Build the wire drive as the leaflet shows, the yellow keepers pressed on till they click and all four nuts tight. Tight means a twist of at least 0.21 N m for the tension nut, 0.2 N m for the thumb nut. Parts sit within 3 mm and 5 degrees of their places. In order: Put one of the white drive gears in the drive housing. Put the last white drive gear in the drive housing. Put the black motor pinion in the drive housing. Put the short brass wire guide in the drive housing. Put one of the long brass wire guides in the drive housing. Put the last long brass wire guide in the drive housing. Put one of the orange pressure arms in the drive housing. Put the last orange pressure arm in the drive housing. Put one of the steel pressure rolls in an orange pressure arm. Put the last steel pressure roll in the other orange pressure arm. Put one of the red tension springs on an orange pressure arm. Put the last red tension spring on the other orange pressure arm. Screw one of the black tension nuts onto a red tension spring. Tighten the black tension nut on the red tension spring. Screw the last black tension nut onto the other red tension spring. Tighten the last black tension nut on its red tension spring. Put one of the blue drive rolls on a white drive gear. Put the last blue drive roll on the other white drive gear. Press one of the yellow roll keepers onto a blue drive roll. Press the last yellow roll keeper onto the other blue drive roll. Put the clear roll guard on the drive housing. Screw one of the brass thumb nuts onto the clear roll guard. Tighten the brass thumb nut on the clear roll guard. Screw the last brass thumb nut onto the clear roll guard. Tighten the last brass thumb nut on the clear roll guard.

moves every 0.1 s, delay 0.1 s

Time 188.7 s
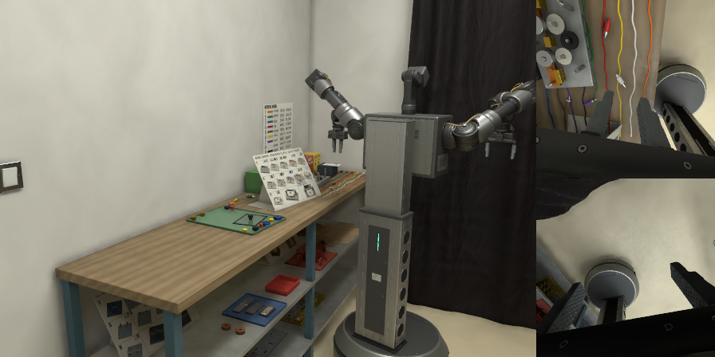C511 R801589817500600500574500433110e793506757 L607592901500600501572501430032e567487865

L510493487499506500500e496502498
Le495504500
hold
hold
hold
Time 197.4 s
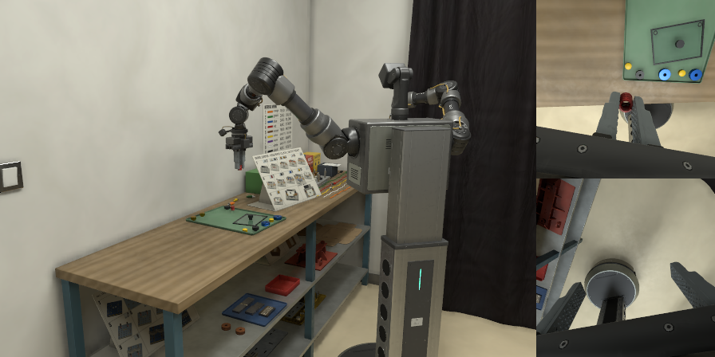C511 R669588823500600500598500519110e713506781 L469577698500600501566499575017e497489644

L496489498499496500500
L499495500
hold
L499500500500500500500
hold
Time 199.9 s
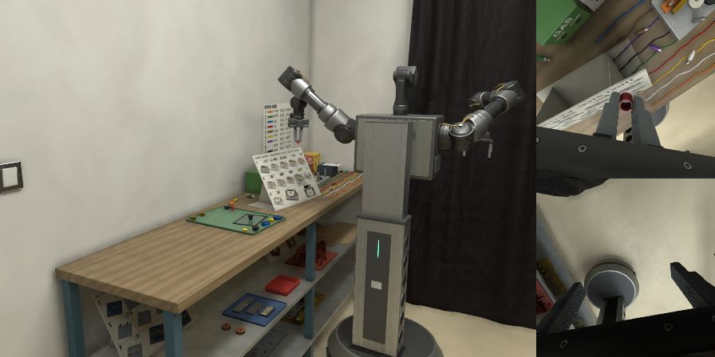C511 R784589826500600500582500443110e784506765 L554574884500600500600500509017e536488825

B546497431
B542498439
R499499499 L499500498 B537498448
R499499500 B531499455
B525499464
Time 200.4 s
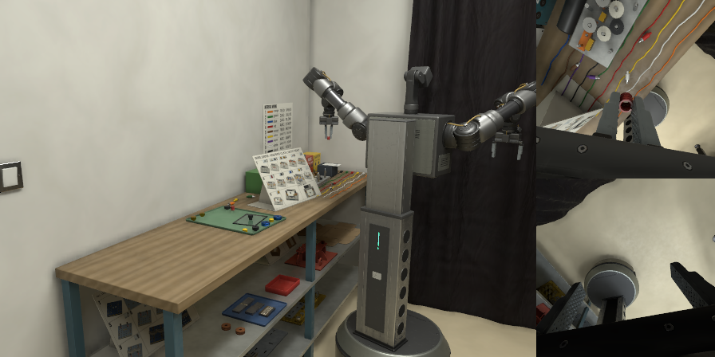C511 R811589811500600500568500427110e798506751 L598574916500600500599500488017e568488862

L497499498 B519499473
R498499499 L497499498 B512499482
B505500491
R498498501 L497500498
R497498500 L497500499
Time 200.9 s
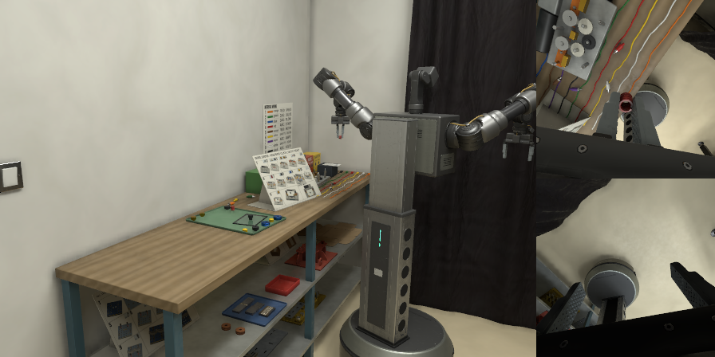C511 R817589807500600500564500423110e801506748 L610574923500600500598500482017e577488871

hold
hold
hold
hold
hold
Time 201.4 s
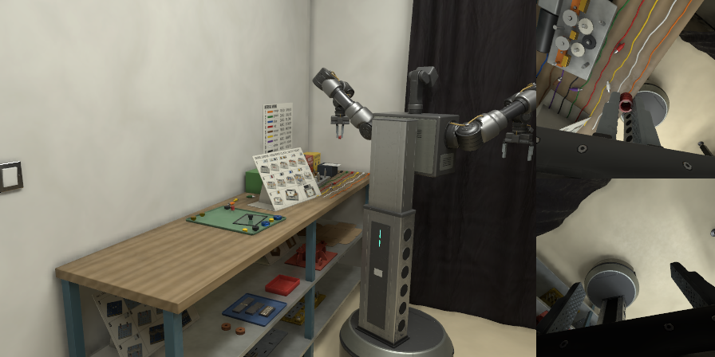C511 R817589806500600500564500423110e801506748 L610574923500600500598500482017e577488871

hold
hold
hold
L494503507500494500500
L485507516500487500500
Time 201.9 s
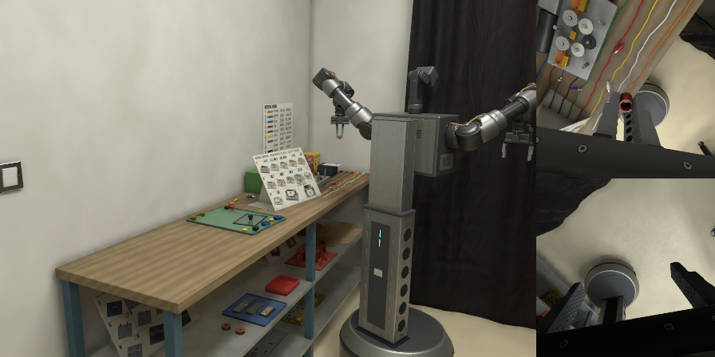C511 R817588806500600500564500423110e801506748 L609574924500600500599500484017e577488871

L472513528500478500500
L461518535500472500500
L451521535500467500500
L445521527500465501500
L441521512501465501500
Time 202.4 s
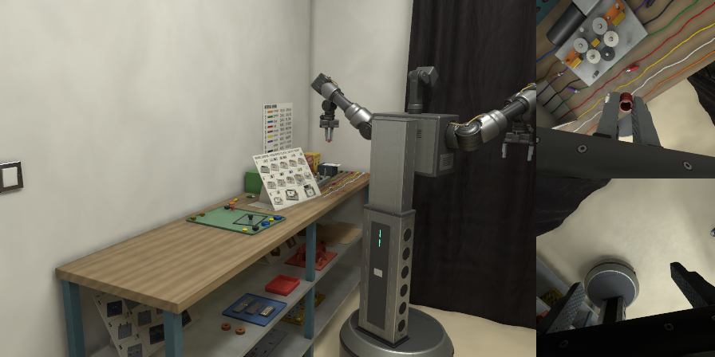C511 R817588806500600500564500423110e801506748 L590583938501600499595500531017e575497879

L440520497501465501500
L443520480501465501500
L448520467500465501500
L455522458500466500500
L463526457500468500500
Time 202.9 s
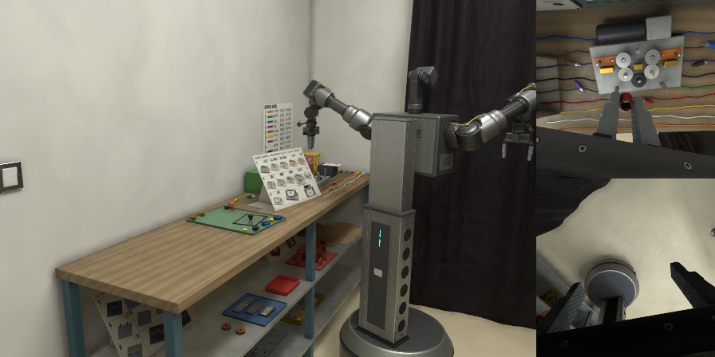C511 R817588806500600500564500423110e801506748 L563593929500600500561500579017e562505868

L475539467500477500500
L488551482499488501500
L497554494499496500500
L499547499
L500533500
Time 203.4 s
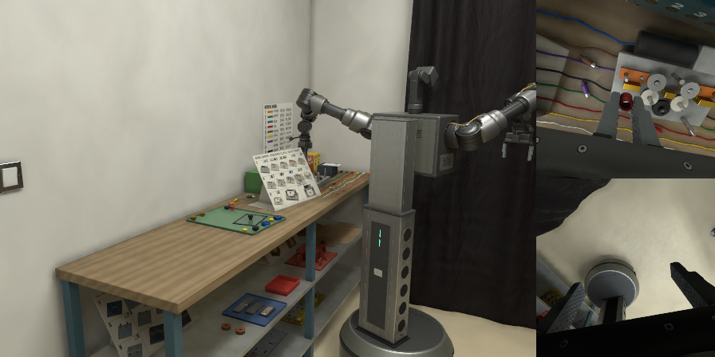C511 R817588806500600500564500423110e801506748 L557616920501600500542500591017e554517864

L500519499
L500508499
hold
hold
hold
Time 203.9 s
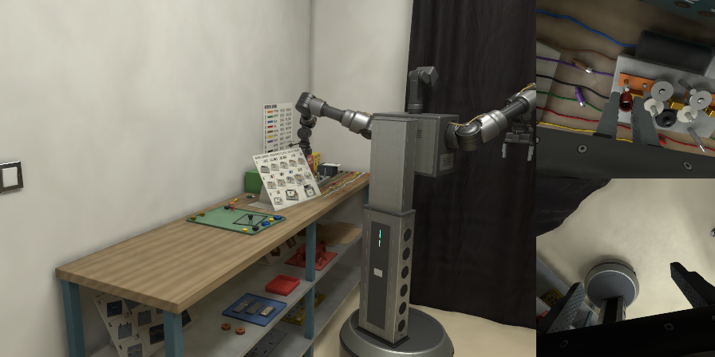C511 R817588806500600500564500423110e801506748 L556621919501600500542500591017e553520866

hold
L500508499
L501515500
L501518501
L500514501
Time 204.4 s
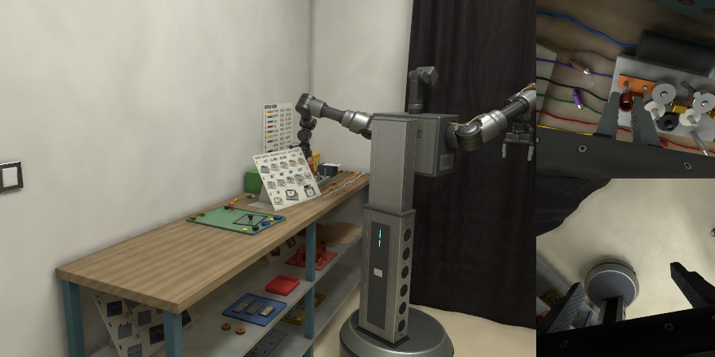C511 R817588806500600500564500423110e801506748 L557626920501600500542500591017e553523867

L500510500
L500508499
hold
hold
hold
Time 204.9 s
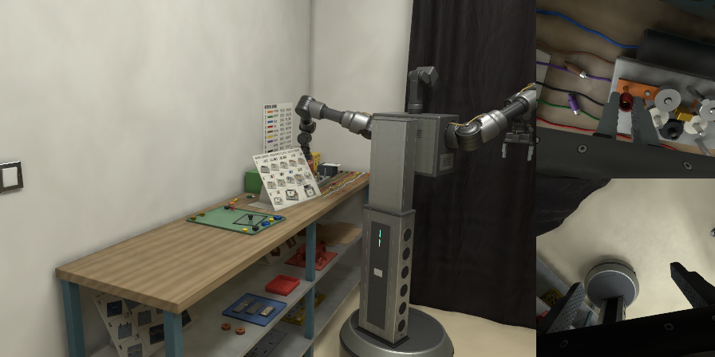C511 R817588806500600500564500423110e801506748 L557629920501600500542500591017e553524868

L500506500
L500511500
L500515500
L500515499
L500513499500500501500
L500509500
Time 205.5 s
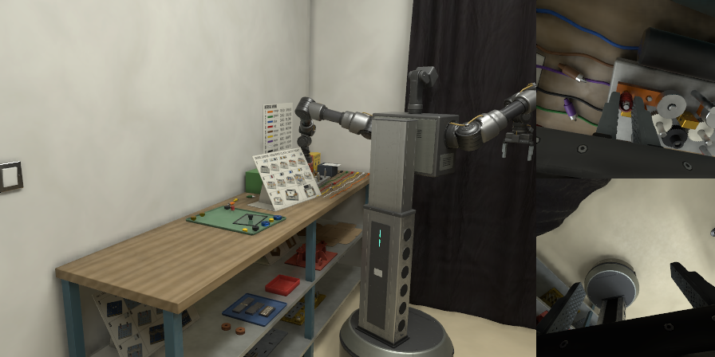C511 R817588806500600500564500423110e801506748 L557635919501600500542500591017e553528870

hold
hold
hold
hold
L500501500500500500512
hold
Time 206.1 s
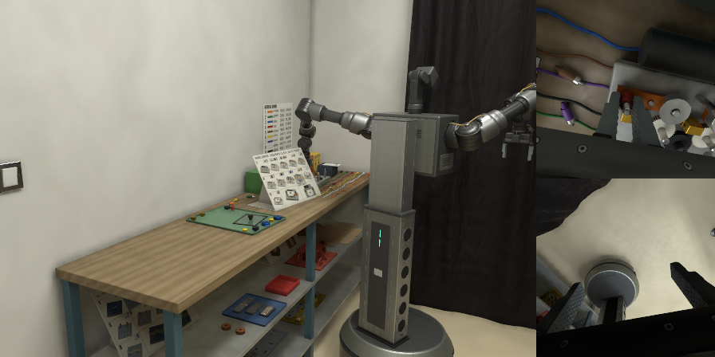C511 R817588806500600500564500423110e801506748 L557637920500600500542500591017e553528871

hold
hold
L500500500
hold
L500492499
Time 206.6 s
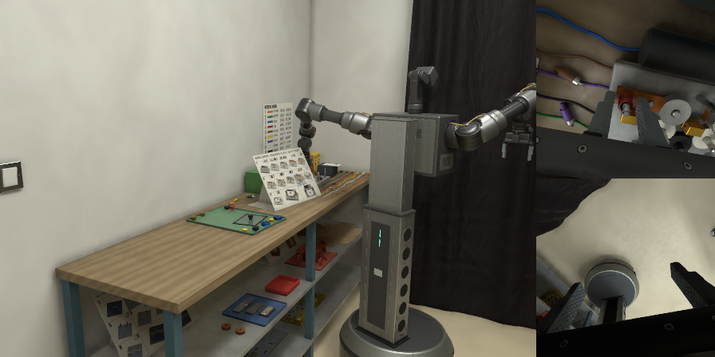C511 R817588806500600500564500423110e801506748 L557637920500600500542500591029e553528871

L500480500e498492492
L500462500
L500445500
L500434499
L501430499
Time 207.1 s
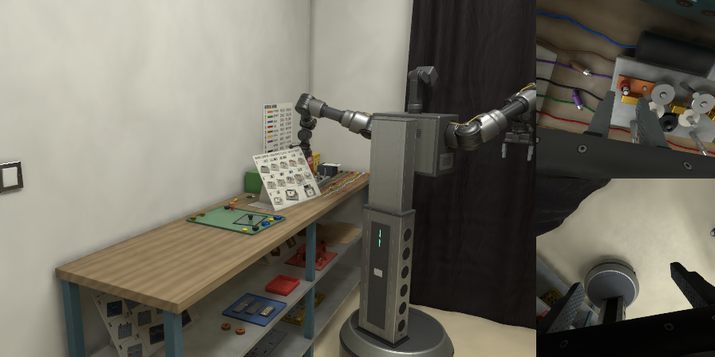C511 R817588806500600500564500423110e801506748 L556617920500600500542500591029e554518865

L499429499500503499504
L496430497500510499500
L493435496499516500500
L492444495499520500500
L493457496500519500500
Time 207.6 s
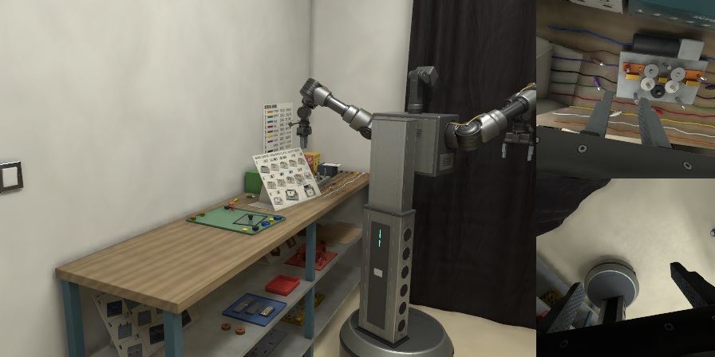C511 R817588806500600500564500423110e801506748 L554584918500600500558500582033e561498858

L495472497500514500500
L497484498500507500500
hold
hold
hold
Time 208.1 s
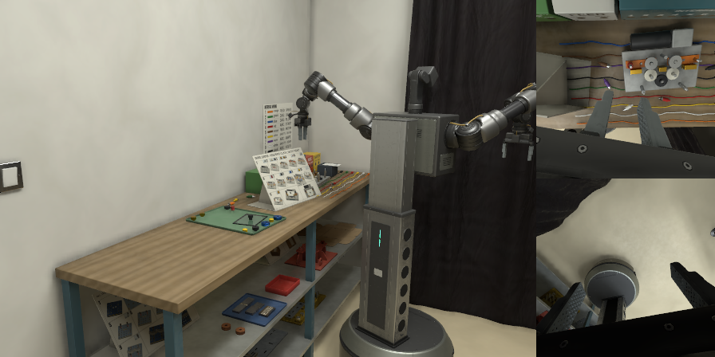C511 R817588806500600500564500423110e801506748 L553576917500600500568500573033e565493856

hold
L500500500500501500500
hold
B498500503
B491500513
B481500528
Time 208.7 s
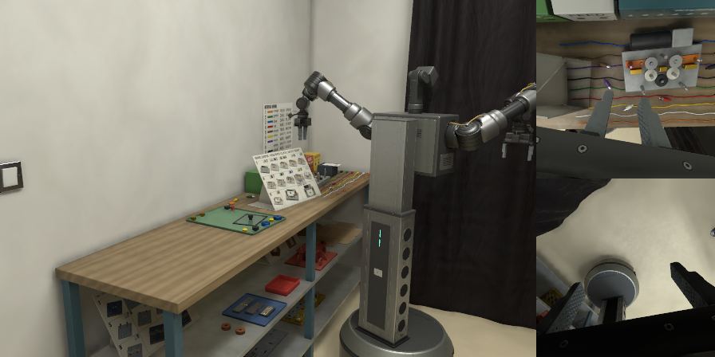C511 R816589807500600500564500423110e800506748 L552577917500600500568500573033e563493854

R497498499 L496500497 B472499543
L494500495500499499500 B463498556
R496497500 L495500496 B456497566
L497500498 B452497571
L499499498 B449497574
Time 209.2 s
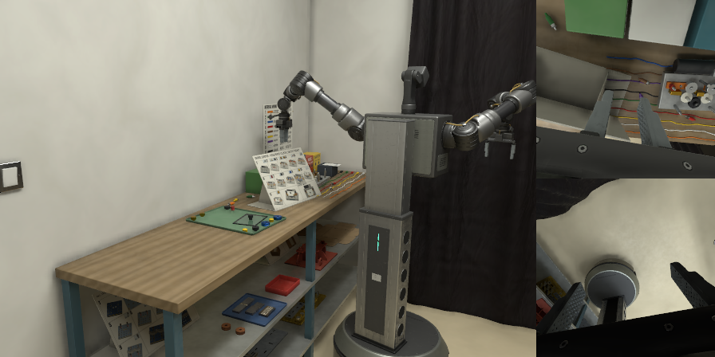C511 R794588822500600500577500437110e787506763 L513577881500600500553500585033e534493818

R501501499 B448496575
B450496575
B454497569
B460498558
R503502501 B466498548
